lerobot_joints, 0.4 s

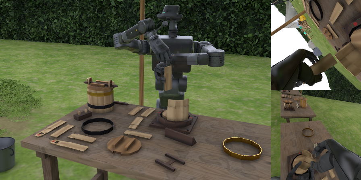R joints 107 17 -77 62 105 -77 21, 559 5 362, -29 23 -93, 80 58 -11, 21, tips 15 29 124, 24 64 125, 6 65 125, -10 40 66, -22 39 59. L joints 93 14 -95 114 13 -98 5, 524 10 262, 78 60 -17, -57 80 18, 38, tips 15 -20 124, 24 -73 125, 7 -73 125, -10 -42 56, -22 -42 51. Torso joints 279. Base. Camera 1914 127 638, -93 -20 -31, -21 98 0
{"right_j1.pos": 107.0, "right_j2.pos": 16.9, "right_j3.pos": -77.0, "right_j4.pos": 62.3, "right_j5.pos": 104.5, "right_j6.pos": -76.8, "right_j7.pos": 20.6, "right_grip.pos": 22, "right_thumb_x.pos": 15.1, "right_thumb_y.pos": 29.0, "right_thumb_z.pos": 124.5, "right_index_x.pos": 23.7, "right_index_y.pos": 64.4, "right_index_z.pos": 125.1, "right_middle_x.pos": 6.4, "right_middle_y.pos": 64.9, "right_middle_z.pos": 125.0, "right_ring_x.pos": -9.8, "right_ring_y.pos": 40.4, "right_ring_z.pos": 65.8, "right_little_x.pos": -21.6, "right_little_y.pos": 38.9, "right_little_z.pos": 59.4, "left_j1.pos": 92.8, "left_j2.pos": 14.0, "left_j3.pos": -95.1, "left_j4.pos": 114.2, "left_j5.pos": 12.6, "left_j6.pos": -98.4, "left_j7.pos": 5.1, "left_grip.pos": 40, "left_thumb_x.pos": 15.3, "left_thumb_y.pos": -19.9, "left_thumb_z.pos": 124.1, "left_index_x.pos": 23.7, "left_index_y.pos": -73.2, "left_index_z.pos": 125.2, "left_middle_x.pos": 6.8, "left_middle_y.pos": -73.4, "left_middle_z.pos": 125.2, "left_ring_x.pos": -10.3, "left_ring_y.pos": -42.2, "left_ring_z.pos": 56.2, "left_little_x.pos": -21.8, "left_little_y.pos": -41.8, "left_little_z.pos": 50.7, "t1.pos": 279.2, "forward.pos": 0.0, "left.pos": 0.0, "turn_left.pos": 0.0}

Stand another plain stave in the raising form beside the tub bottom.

{"right_j1.pos": 106.9, "right_j2.pos": 16.8, "right_j3.pos": -77.0, "right_j4.pos": 62.0, "right_j5.pos": 104.5, "right_j6.pos": -76.7, "right_j7.pos": 20.4, "right_grip.pos": 22, "right_thumb_x.pos": 15.3, "right_thumb_y.pos": 29.0, "right_thumb_z.pos": 124.5, "right_index_x.pos": 23.7, "right_index_y.pos": 64.5, "right_index_z.pos": 125.0, "right_middle_x.pos": 6.4, "right_middle_y.pos": 64.9, "right_middle_z.pos": 125.0, "right_ring_x.pos": -9.8, "right_ring_y.pos": 39.9, "right_ring_z.pos": 65.1, "right_little_x.pos": -21.4, "right_little_y.pos": 38.9, "right_little_z.pos": 59.4, "left_j1.pos": 92.8, "left_j2.pos": 14.0, "left_j3.pos": -95.1, "left_j4.pos": 114.1, "left_j5.pos": 12.6, "left_j6.pos": -98.2, "left_j7.pos": 5.1, "left_grip.pos": 25, "left_thumb_x.pos": 15.9, "left_thumb_y.pos": -29.9, "left_thumb_z.pos": 122.4, "left_index_x.pos": 23.2, "left_index_y.pos": -66.8, "left_index_z.pos": 124.3, "left_middle_x.pos": 6.5, "left_middle_y.pos": -68.3, "left_middle_z.pos": 124.0, "left_ring_x.pos": -10.6, "left_ring_y.pos": -42.4, "left_ring_z.pos": 56.0, "left_little_x.pos": -21.5, "left_little_y.pos": -41.8, "left_little_z.pos": 50.6, "t1.pos": 279.2, "forward.pos": 4.0, "left.pos": 85.1, "turn_left.pos": -6.2}
